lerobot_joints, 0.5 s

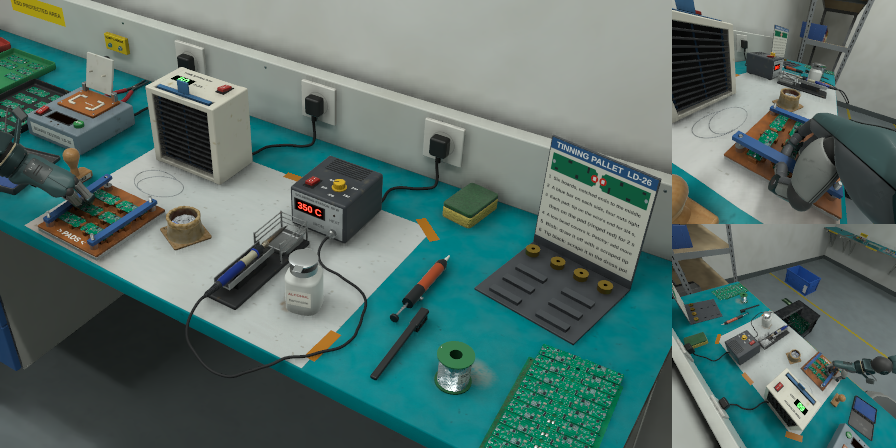R joints -53 70 59 6 43, 510 649 23, -17 45 -87, 94 34 0, 2, tips 18 34 106, 19 58 108, 7 45 62. Torso joints 574. Base. Camera 1809 244 917, -63 49 -60, 61 79 0
{"j1.pos": -52.8, "j2.pos": 69.7, "j3.pos": 58.7, "j4.pos": 5.9, "j5.pos": 42.6, "grip.pos": 3, "thumb_x.pos": 17.9, "thumb_y.pos": 34.1, "thumb_z.pos": 105.7, "index_x.pos": 19.2, "index_y.pos": 58.2, "index_z.pos": 107.7, "middle_x.pos": 6.8, "middle_y.pos": 44.8, "middle_z.pos": 62.3, "t1.pos": 573.6, "forward.pos": 0.0, "left.pos": 0.0, "turn_left.pos": 0.0}

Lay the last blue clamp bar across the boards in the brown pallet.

{"j1.pos": -52.7, "j2.pos": 70.0, "j3.pos": 59.0, "j4.pos": 4.8, "j5.pos": 43.3, "grip.pos": 0, "thumb_x.pos": 18.3, "thumb_y.pos": 38.0, "thumb_z.pos": 103.8, "index_x.pos": 19.2, "index_y.pos": 52.2, "index_z.pos": 104.6, "middle_x.pos": 6.8, "middle_y.pos": 44.8, "middle_z.pos": 62.2, "t1.pos": 573.6, "forward.pos": 0.0, "left.pos": 0.0, "turn_left.pos": 0.0}
